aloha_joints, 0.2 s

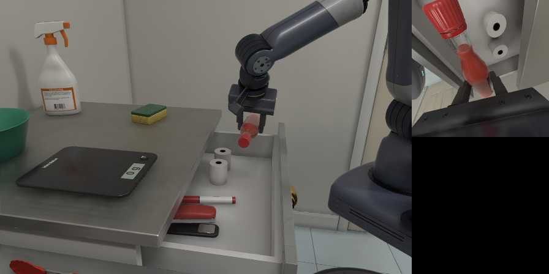R joints -61 25 93 -28 70 -58, 336 290 147, 34 -31 -89, 75 65 6, 44. Torso joints 399. Camera -250 825 440, 77 -51 -38, -56 -83 0
[-1.058, 0.445, 1.631, -0.490, 1.220, -1.006, 0.40, 0.399]

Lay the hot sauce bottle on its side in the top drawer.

[-1.077, 0.520, 1.667, -0.539, 1.174, -0.992, 0.32, 0.399]
